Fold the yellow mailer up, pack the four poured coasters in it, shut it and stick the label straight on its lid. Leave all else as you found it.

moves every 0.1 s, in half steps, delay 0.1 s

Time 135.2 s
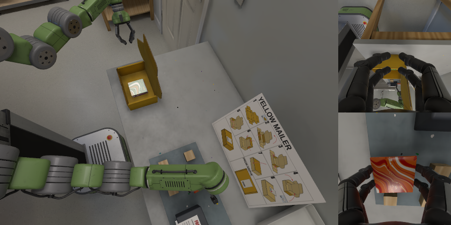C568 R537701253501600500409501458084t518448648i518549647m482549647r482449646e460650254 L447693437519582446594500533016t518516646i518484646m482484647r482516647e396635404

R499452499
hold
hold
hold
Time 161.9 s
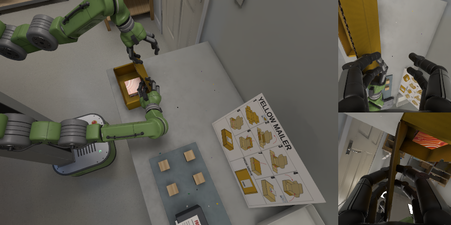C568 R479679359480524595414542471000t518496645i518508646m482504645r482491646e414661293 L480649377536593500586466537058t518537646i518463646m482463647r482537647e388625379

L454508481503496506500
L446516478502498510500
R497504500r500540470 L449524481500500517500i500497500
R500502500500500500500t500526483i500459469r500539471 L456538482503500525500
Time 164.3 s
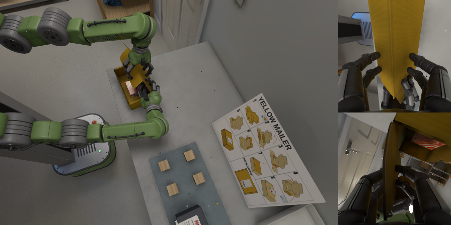C568 R479680359479524595415543471000t518494646i518506646m482506646r482494646e415661293 L468675371480598493591521536059t518537646i518462647m482463647r482537647e403618378

Rt500516491i500475485m500478488r500522487
Rt500502499i500497499m500497499r500503499 Lm500501499
Rt500499500i500501500m500501500r500499500
Rt500499500i500501500m500502500 Li500504500
Rt500499499i500502499r500500499
Rt500499499i500502500m500502500r500499499
Rt500495499i500506500m500506500r500495499
Rt500494500r500494500
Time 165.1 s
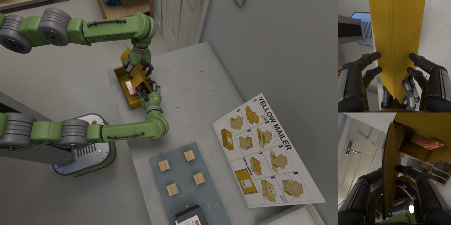C568 R479680359480524595414543471004t518490646i518510646m482509646r482490646e414661293 L468675371480598493591521536058t518537646i518463646m482463646r482537647e403618378

Rt500496500 Lm500500501
Rt500499501r500498501 Li500503500
R504498493494500500500
R515500476483498500500
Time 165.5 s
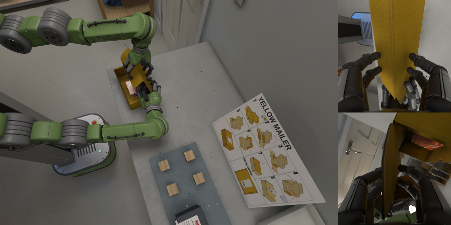C568 R479680359480525595414543471013t518485647i518514647m482514646r482485646e415661293 L468675371480598493591521536058t518537646i518463646m482463647r482537647e403618378

R522500463475498498500
R522502463472500495500
R518502470472502495500
R514502480472506492500
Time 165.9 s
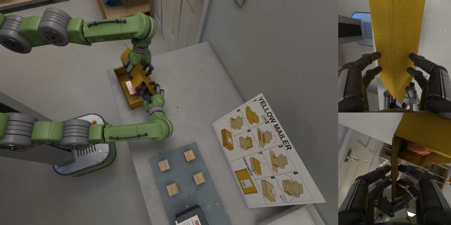C568 R484681351480541589415538463013t518486647i518515647m482514646r482485647e419656291 L468675371480598493591521536058t518537646i518463646m482463647r482537647e403618378

R508506486474510489500 Li500502501
R505506489476512488500
R504504490479510490500 Lm500500499
hold
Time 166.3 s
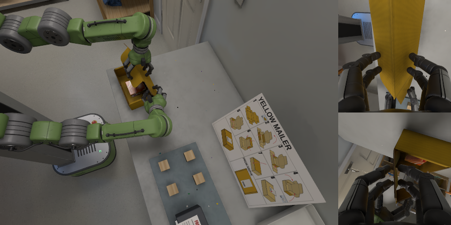C568 R486683348490558581415538462013t518486647i518515647m482514646r482485647e416658292 L468675371480598493591521536059t518537646i518463647m482463647r482537647e403618378

R500500500 Li500502500
hold
hold
hold
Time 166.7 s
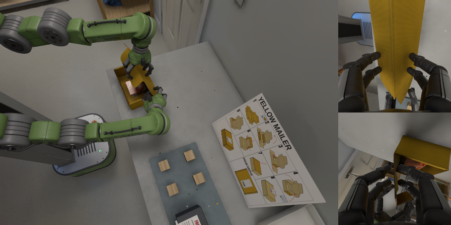C568 R487684347491560579415537462013t518486647i518515647m482514646r482485647e416657292 L468675371480598493591521536059t518537646i518463647m482462646r482537647e403618378

hold
R494498503
hold
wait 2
Rt500506500i500495500m500496501r500505500e503496500 L499500501501494493500t500495500i500501500m500505501r500495500e493522502
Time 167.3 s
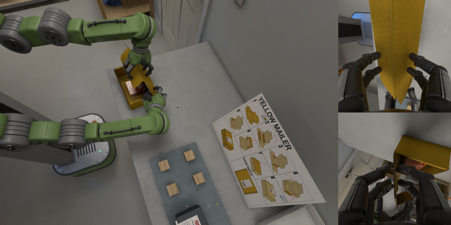C568 R487684347491560579415537462013t518486647i518515647m482514646r482485647e416658292 L468675371480598493591521536059t518537646i518463647m482462646r482537647e403618378

L500502503504490487500t500489500m500510501r500489500
Rt500506500i500495500m500495500r500506500 L499506501505492486500t500488500i500501500m500500501r500488500
Rt500506500i500495500m500494500r500506500 L501504501505496486500t500488500m500498500r500488500
R499500501i500495500m500494500r500506500 L501506501505500486500t500499500i500502500m500503500r500498500
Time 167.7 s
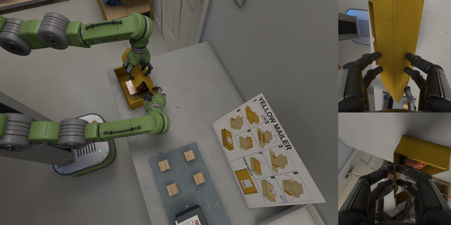C568 R487683348491560579415537462002t518492647i518510647m482510647r482490647e416657292 L468675371488599495590513541048t518527647i518463647m482463647r482528647e399624378

Rt500502499i500498499m500498499r500502499 L501506501507500484500t500496498i500511498m500516497r500493497
Rt500512493i500483491m500482490r500515491 L501506501508500483500i500512498
Rt500523486i500469480m500468479r500529480 L503506503507500484500i500508499m500509499
Rt500529480i500461471m500461471r500538471 L503504503507500484500i500503500r500495499
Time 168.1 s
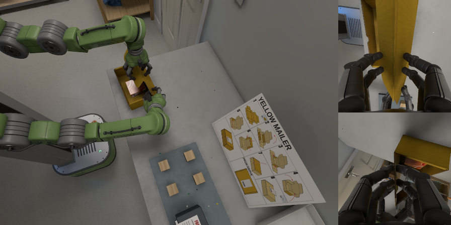C568 R487684348491560579415537462000t518494646i518508646m482507646r482494646e416657292 L469676371499600500591501541038t518524645i518470646m482470646r482523645e394631376

Rt500528482m500462473r500537473 L503504503507500484500i500501500m500503500
Rt500527482i500462472m500463473 L501504501507500484500r500498500
L501502504507500484500i500502500m500504499r500498500
L501502504505498486500
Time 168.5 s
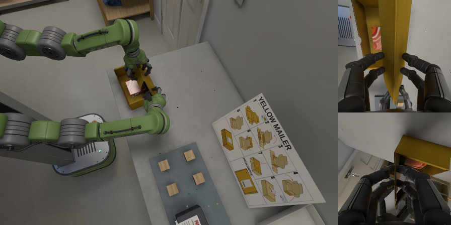C568 R487684348491560579415537462000t518495646i518507646m482507646r482494645e416657292 L470677372509599505591490541036t518522645i518471646m482471646r482521645e390637375

L503502503505498486500
L503502503505500486500m500503500
L503502503507500487500
L501500504505500489500t500496500i500505500m500507500r500496500
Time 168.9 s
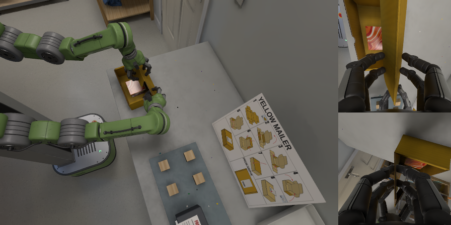C568 R487684348491560579415537462000t518495646i518507646m482506646r482494645e416657292 L471677372518598508589480540034t518522645i518472646m482473645r482519645e387642374

L501500504504500490500
L501500504503500491500t500496500i500505499m500507499r500496499
L501500504503500494500t500497500i500504499m500506499r500497499
Lt500496500i500506499m500508499r500495499
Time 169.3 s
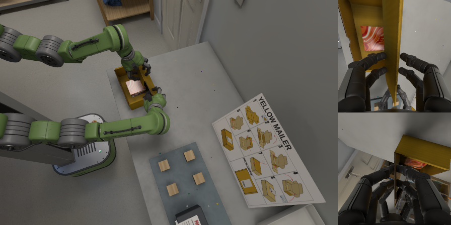C568 R487684348491560579415537462000t518495646i518508646m482506646r482494645e416657292 L472678372524597511588474540026t518517645i518475645m482476645r482516645e385645374

Lt500496499i500507498m500509498r500494498
Lt500495499i500509498m500510498r500492498
Lt500494498i500509498m500511497r500490497
Lt500494498i500508498m500511497r500490497
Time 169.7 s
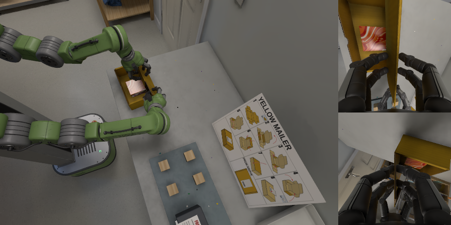C568 R487684348491560579415537462000t518495646i518508646m482506646r482494645e416657292 L472678372524596511588473540017t518514645i518481644m482481645r482513644e385645374

Lt500494498i500507498m500511497r500490497
Lt500497499i500504499m500506498r500494498
Lt500501500i500499500m500499500r500499500
Lt500502500i500497500m500496500r500502500
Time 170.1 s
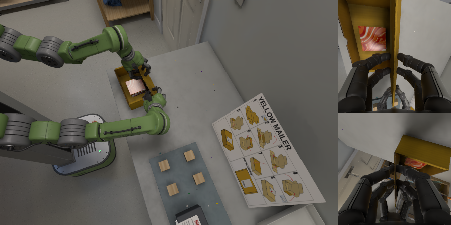C568 R487684348491560579415537462000t518495646i518507646m482507646r482494645e416657292 L472678373524596511588473540011t518511644i518485644m482485644r482511644e385645374

Lt500503500i500496500m500496500r500503500
Lt500503500i500497500m500497500r500503500
L499500501t500503500i500497500m500498500r500503500
Lt500509501i500492501m500493501r500509501
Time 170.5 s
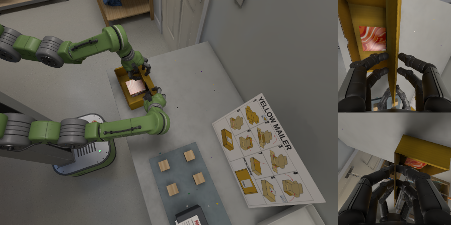C568 R487684348491560579415537462000t518495646i518507646m482506646r482494645e416657292 L472678373524596511588473540020t518515644i518479644m482479645r482515644e385645374

Lt500515502i500485502m500486502r500515502
Lt500513502i500484502m500484502r500514502
Lt500508501i500486501m500487501r500510501
Li500491501m500492500
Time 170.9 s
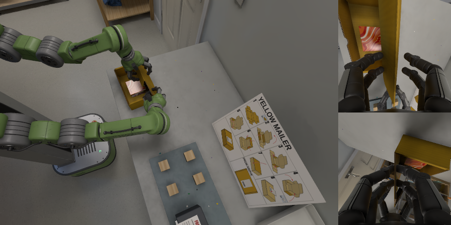C568 R487684348491560579415537462000t518495646i518507646m482506646r482494645e416657292 L472678373524596511588473540051t518530646i518463646m482463647r482529646e385645374

Lt500502500
L494486500i500499500m500500499
L486448495i500502500m500503500
Ri500461471m500464474r500536474 L473416499499500496500i500504500m500505500
